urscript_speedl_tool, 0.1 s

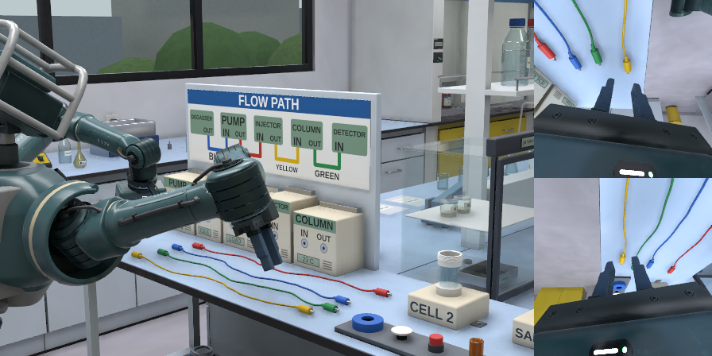R 3 429 1426, 35 92 -16, 42 0 91, 30. L -316 445 1773, -16 92 35, -91 0 -40, 30. Base. Camera 521, 0 18 98, 100 1 0

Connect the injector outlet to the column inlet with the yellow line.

speedl(in_tool([-0.088, -0.008, 0.112, 0.30, -0.24, 0.62]), a=5) # right
rq_move(186) # right
speedl(in_tool([0.013, -0.002, 0.030, -0.27, -0.22, -0.64]), a=5) # left
rq_move(184) # left
set_base([0.000, 0.000, 0.00])
